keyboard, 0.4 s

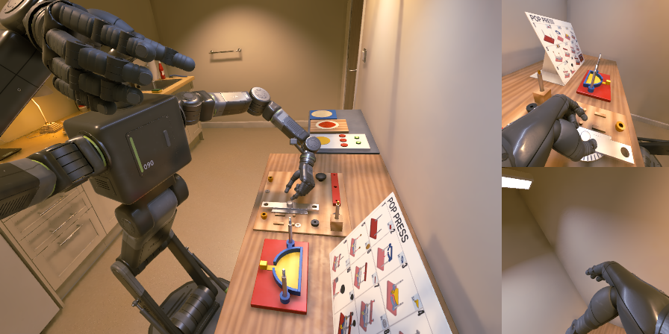R -83 31 263, 91 39 -11, -4 -19 -98, 96, tips 15 -12 123, 21 106 124, 4 106 125, -13 107 122, -28 104 102. L 95 633 849, -67 71 -23, -32 0 95, 23, tips 15 -20 124, 15 -73 125, 6 -43 74, -10 -40 66, -22 -39 60. Base. Camera 716, -5 50 86, 100 10 0

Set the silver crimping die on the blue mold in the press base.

L> d1 f29 s3 e1
